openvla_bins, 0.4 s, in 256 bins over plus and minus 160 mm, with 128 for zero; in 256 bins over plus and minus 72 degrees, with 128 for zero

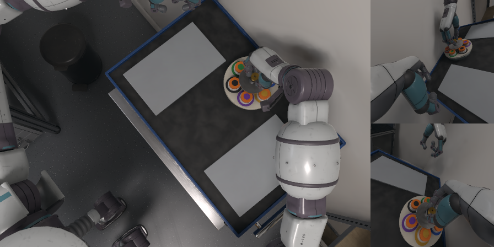R 213 -141 973, 0 18 98, -40 -90 17, 16, tips 21 40 153, 34 77 154, 9 77 154. L -32 -338 956, 0 16 99, -100 7 -1, 25, tips 24 -27 133, 25 -90 135, 9 -54 93. Base. Camera 1042, 0 -17 -99

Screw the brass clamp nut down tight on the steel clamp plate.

126 128 128 128 138 186 1 128 129 128 128 127 128 128 126 128 128 128 128 128 128 128 53 128 128 128 128 128 128 128 128 128 128 128 128
